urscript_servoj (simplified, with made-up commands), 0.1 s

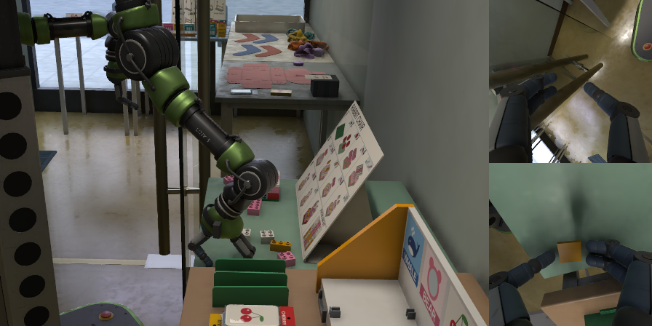R joints 64 11 45 -9 -94 -12, 196 -499 761, 0 0 -100, 65 -76 0, 41, tips 0 -30 130, 12 28 130, -12 28 131. L joints -12 -28 119 0 -99 0, 336 167 966, 52 -11 -85, -83 18 -53, 41, tips 0 29 145, 12 -28 147, -12 -28 147. Torso joints 829. Base. Camera -383 -1380 1436, 54 75 -37, 82 -58 2
right: servoj([1.1182, 0.1874, 0.7828, -0.1657, -1.6480, -0.2149])
right: rq_move(173)
right: set_thumb([0.000, -0.030, 0.130])
right: set_index([0.012, 0.028, 0.130])
right: set_middle([-0.012, 0.028, 0.131])
left: servoj([-0.2038, -0.4850, 2.0826, 0.0007, -1.7337, -0.0053])
left: rq_move(173)
left: set_thumb([0.000, 0.029, 0.145])
left: set_index([0.012, -0.028, 0.147])
left: set_middle([-0.012, -0.028, 0.147])
set_torso([0.829])
set_base([0.000, 0.000, 0.0000])

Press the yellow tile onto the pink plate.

right: servoj([1.1171, 0.1896, 0.7768, -0.1650, -1.6444, -0.2135])
right: rq_move(184)
right: set_thumb([0.000, -0.024, 0.130])
right: set_index([0.012, 0.023, 0.130])
right: set_middle([-0.012, 0.023, 0.131])
left: rq_move(172)
left: set_thumb([0.000, 0.029, 0.146])
left: set_index([0.012, -0.029, 0.146])
left: set_middle([-0.012, -0.029, 0.146])
set_base([0.000, 0.000, 0.0003])
